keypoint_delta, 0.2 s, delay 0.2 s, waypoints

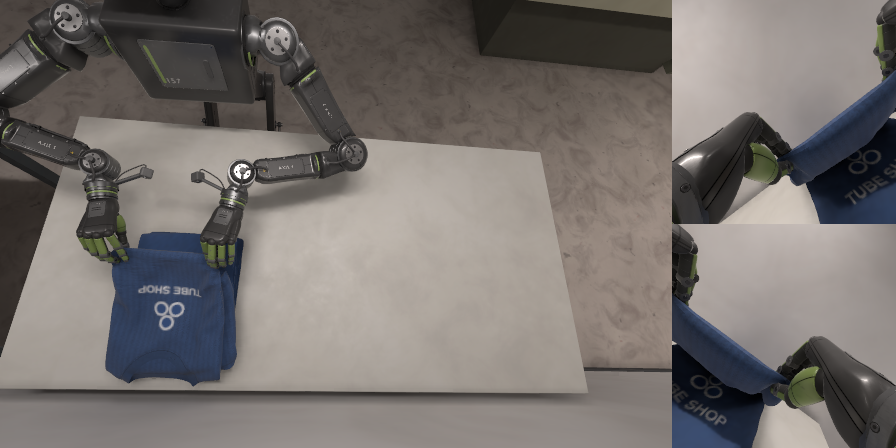R -437 782 156, 14 70 -70, 13 -71 -69, 4, tips 18 32 125, 23 51 126, 3 50 126, -13 48 122, -28 49 110. L -225 780 149, -15 71 -69, 17 70 69, 3, tips 11 -33 125, 20 -49 125, 3 -52 127, -13 -47 122, -28 -49 109. Base. Camera 1740, 9 95 31, 100 -10 0

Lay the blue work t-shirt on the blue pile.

R500520515501497497499503503t499529489i496483493m502493496r500500500l500500500 L500520515499497497501503503t507474490i499513494m501511494r500500500l500499500 B500500500
